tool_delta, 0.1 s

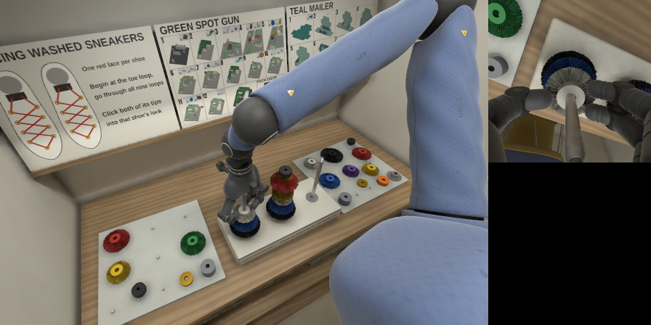R -15 594 427, 2 100 2, 69 -3 72, 38, tips 0 -31 158, 15 29 160, -15 29 160. Base. Camera 1542, -2 68 73, 100 2 0

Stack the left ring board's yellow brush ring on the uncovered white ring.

R519495491500500500501t500501500i500500500m500500500 B500500500
